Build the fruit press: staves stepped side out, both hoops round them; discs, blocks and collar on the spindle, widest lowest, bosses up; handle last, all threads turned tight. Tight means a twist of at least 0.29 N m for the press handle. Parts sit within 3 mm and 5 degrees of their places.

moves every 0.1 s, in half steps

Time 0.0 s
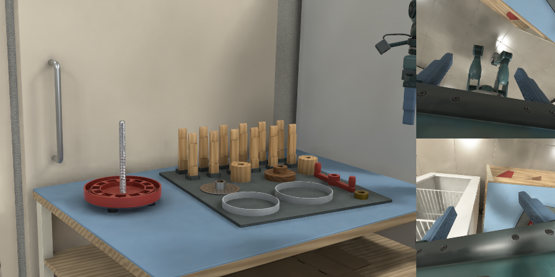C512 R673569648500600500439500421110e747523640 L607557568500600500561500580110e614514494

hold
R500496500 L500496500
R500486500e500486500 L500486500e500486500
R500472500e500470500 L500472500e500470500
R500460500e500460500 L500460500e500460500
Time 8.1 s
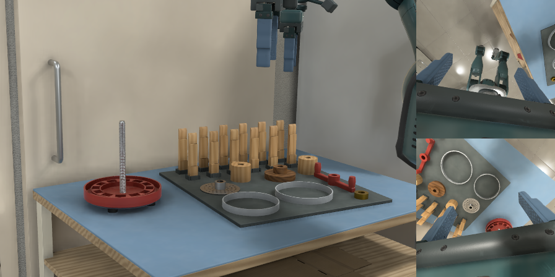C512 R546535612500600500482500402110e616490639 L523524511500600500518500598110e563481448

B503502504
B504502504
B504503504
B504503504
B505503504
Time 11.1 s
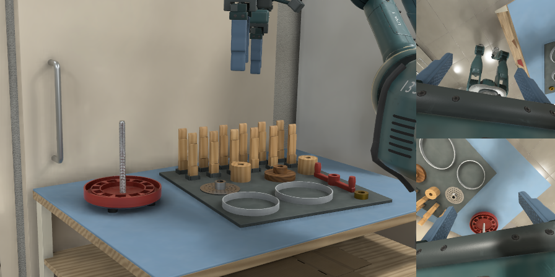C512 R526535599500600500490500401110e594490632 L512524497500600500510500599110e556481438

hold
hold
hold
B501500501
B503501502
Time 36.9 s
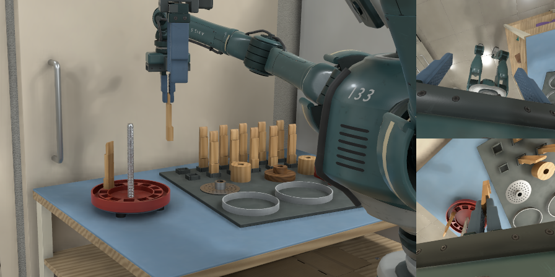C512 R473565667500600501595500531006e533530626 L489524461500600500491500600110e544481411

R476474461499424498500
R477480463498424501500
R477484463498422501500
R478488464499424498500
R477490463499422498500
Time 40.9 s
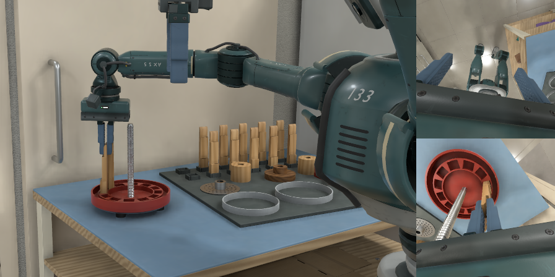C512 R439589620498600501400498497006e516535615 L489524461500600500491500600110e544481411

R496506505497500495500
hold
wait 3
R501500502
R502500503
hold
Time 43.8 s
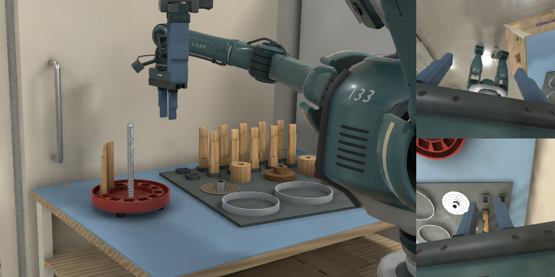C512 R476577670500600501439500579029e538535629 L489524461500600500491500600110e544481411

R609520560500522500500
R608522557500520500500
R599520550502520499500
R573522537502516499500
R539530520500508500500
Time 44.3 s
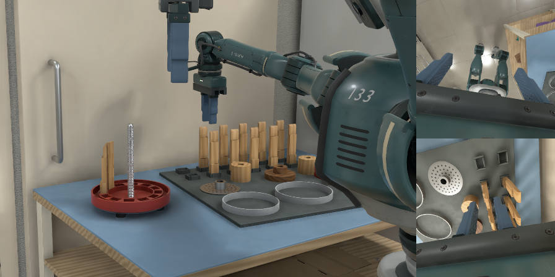C512 R503582684500600501455499589029e557543634 L489524461500600500491500600110e544481411

R514526508
R504514503
hold
hold
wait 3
R499500498
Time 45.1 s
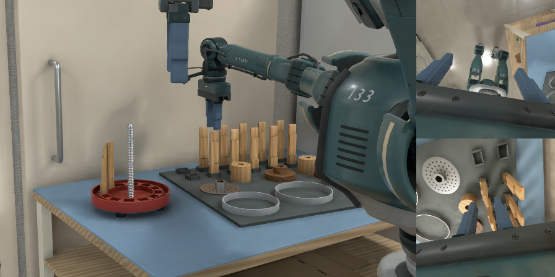C512 R505586685500600501456499590029e559544635 L489524461500600500491500600110e544481411

hold
R499500498
hold
hold
R501518502
R504536503498500501500
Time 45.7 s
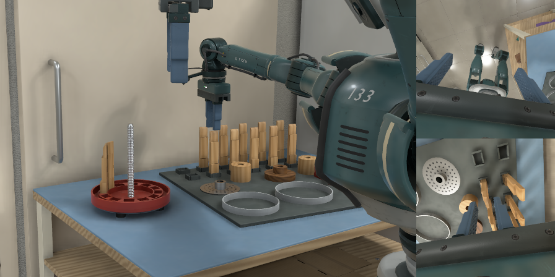C512 R504587685500600501456499590029e559544635 L489524461500600500491500600110e544481411

R504542503
R501534502500500500471
R500518500
hold
hold
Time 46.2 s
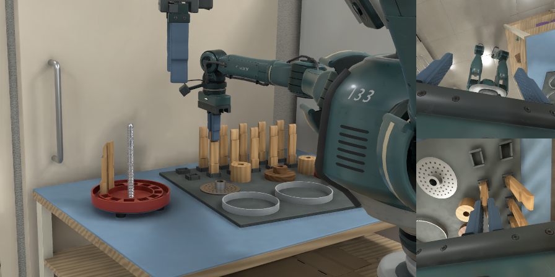C512 R505594685500600500456500590007e560544635 L489524461500600500491500600110e544481411

hold
hold
R500496500
R500478500
R496462497498506501500
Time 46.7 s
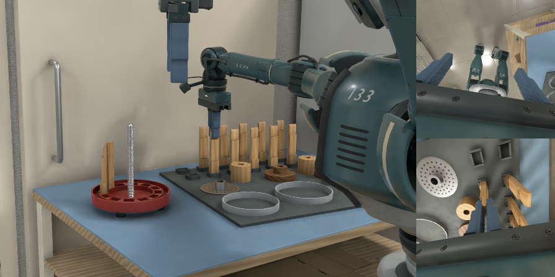C512 R505591685500600500456500590006e560544635 L489524461500600500491500600110e544481411

R483466482497530499500
R470480467497556499500
R460490458497570499500
R459494456496576497500
R458496455495576498500
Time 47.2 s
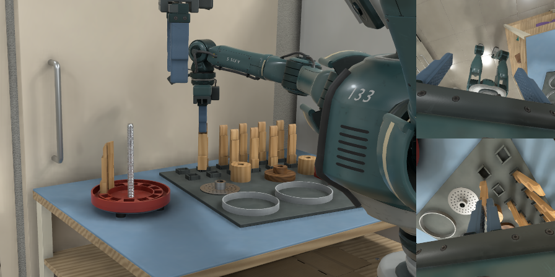C512 R496587675501600496512503599006e556543634 L489524461500600500491500600110e544481411

R457496456496576500500
R457496456496578500500
R457494456495578498500
R457494456495578498500
R457496456496578500500
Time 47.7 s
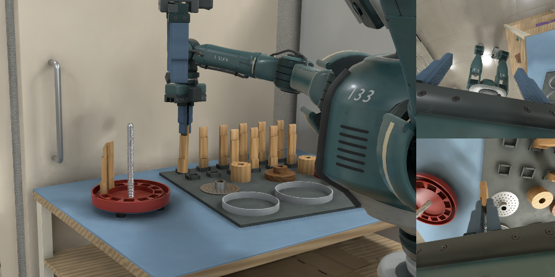C512 R484585663498600492575507566006e551541633 L489524461500600500491500600110e544481411

R458496457497576502500e489492497
R458496457497576502500e492490498
R456494458497576504500e492494498
R455496457498578505500e495496498 Le500502500
R454496459499578507500
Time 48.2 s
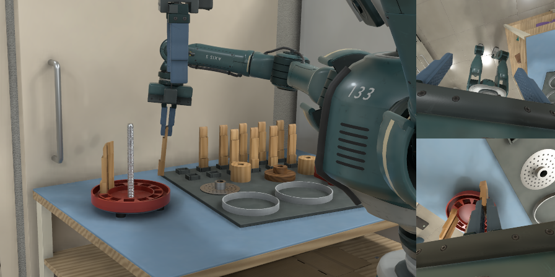C512 R472584651489599494599511500006e549540633 L489524461500600500490500600110e544481411

R454494459498578508500
R457494460497578506500
R457494460498578505500
R457494460498576505500
R456496458498574505500e473486488
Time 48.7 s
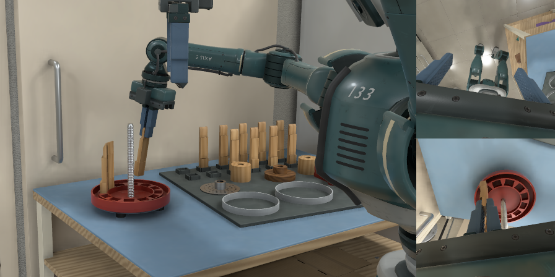C512 R460583640483598502574515434006e544538632 L489524461500600500491500600110e544481411

R457502460498564505500e470480487
R457504464498548505500e464482486
R465510474499526503500e470492487
R471514482
R482508489
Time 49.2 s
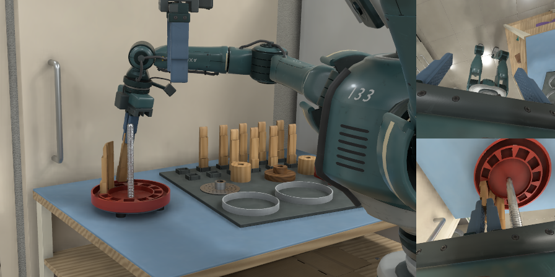C512 R450585633482598507551516415006e536535628 L489523461500600500491500600110e544481411

hold
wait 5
R501500502
hold
hold
hold
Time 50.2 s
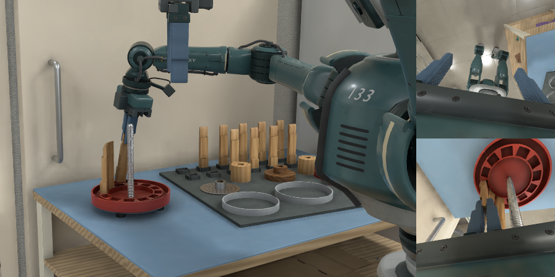C512 R450585633482598507551516416006e535535628 L489524461500600500491500600110e544481411

R499502498499500503500
R496504497
R496506497
R499508498
R500508500
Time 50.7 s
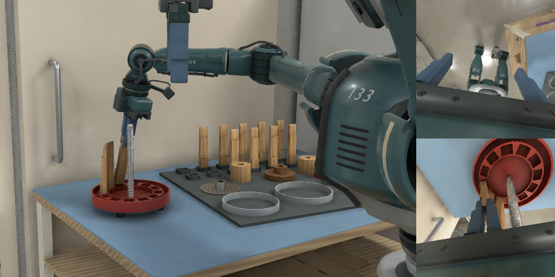C512 R450587632481598507551516416006e535535628 L489524461500600500491500600110e544481411

R503508501
R506506499
R506504499499500498500
R496502505496500489500
R484504509492502477500
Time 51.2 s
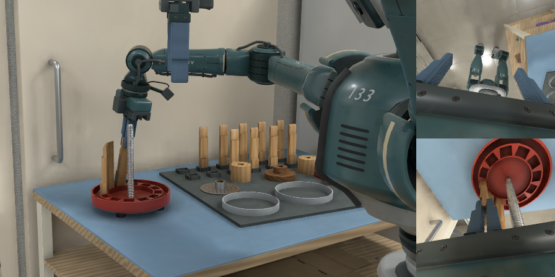C512 R449588633485599504552511415006e534535627 L489523461500600500491500600110e544481411

R477508508492502474500
R479508507494500478500
R488506502495500487500
R494506501
hold
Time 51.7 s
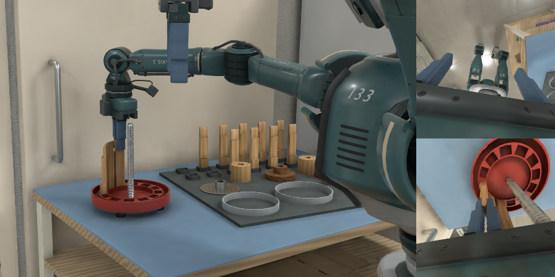C512 R446590634499600499552500415006e520534618 L489524461500600500491500600110e544481411

hold
hold
R500500500500500500520
hold
hold
hold
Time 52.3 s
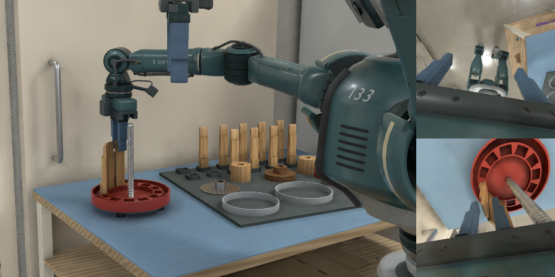C512 R446590634499600499552500415026e519534618 L489524461500600500491500600110e544481411

hold
hold
R500486500
R500464500
R512454514503500501534
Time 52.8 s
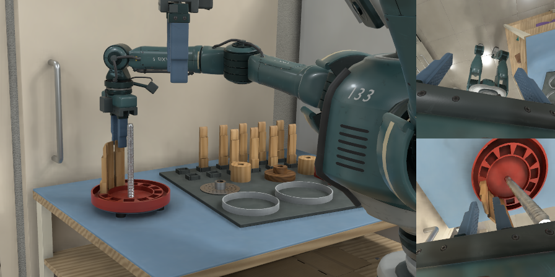C512 R446586634499600499552500415026e519533618 L489524461500600500491500600110e544481411

R536458539504502500500
R559468563505504502500
R571478577506504503500
R577486583506504503500
R578490585506506503500
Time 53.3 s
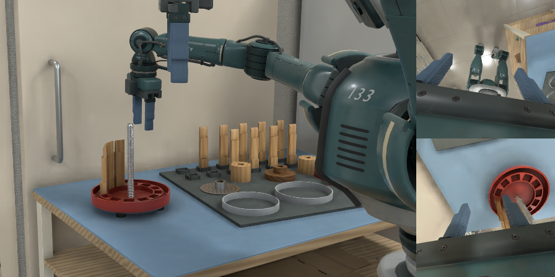C512 R461578651496600505550506413060e534533627 L489524461500600500491500600110e544481411

R578494585506506503500
R578498585506504503500
R577500583507504501500
R578504585507504501500
R577510583505504502500
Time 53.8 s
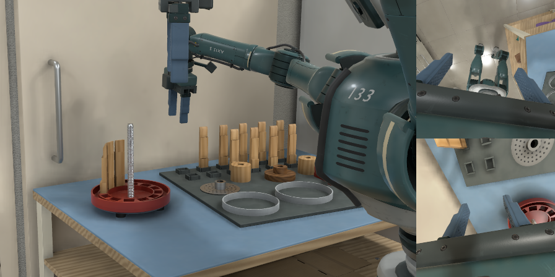C512 R482578674494599511545513412060e550539633 L489524461500600500491500600110e544481411

R577516583504504503500
R572518579
R561518567504502500500
R544524549
R519528526
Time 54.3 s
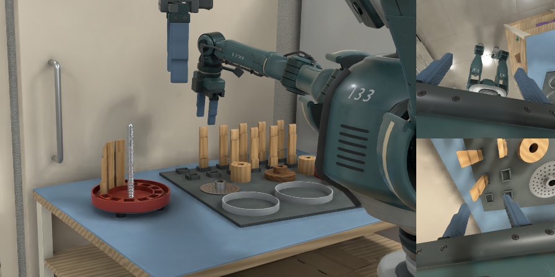C512 R499583693493599514543516411060e556542634 L489524461500600500491500600110e544481411

R506522510
R501512502
hold
hold
R498498501
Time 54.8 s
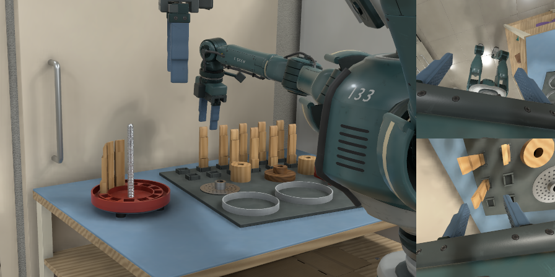C512 R500586694493599514543516411060e557543634 L489524461500600500491500600110e544481411

hold
hold
hold
R497520504498500501500
R494538506
R494542506
